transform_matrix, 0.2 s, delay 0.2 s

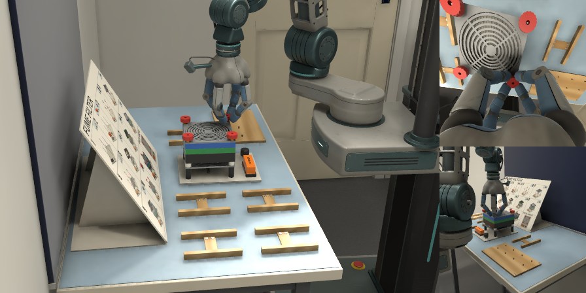R 420 72 129, 0 0 -100, -53 -85 0, 18, tips 0 -18 157, 19 0 157, 0 19 157, -18 0 157. Base. Camera 564 1417 696, -8 -90 -44, -100 9 1
matrix: 0.847 -0.532 -0.001 0.420 -0.532 -0.847 -0.001 0.072 0.000 0.002 -1.000 0.129; gripper: 0.018; thumb: 0.000 -0.018 0.157; index: 0.019 0.000 0.157; middle: 0.000 0.019 0.157; ring: -0.018 0.000 0.157
base: 0.000 0.000 0.000

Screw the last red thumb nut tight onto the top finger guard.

matrix: 0.783 -0.622 0.000 0.421 -0.622 -0.783 0.000 0.070 0.000 0.000 -1.000 0.128; gripper: 0.027; thumb: 0.000 -0.024 0.157; index: 0.025 0.000 0.157; middle: 0.000 0.025 0.157; ring: -0.024 0.000 0.157
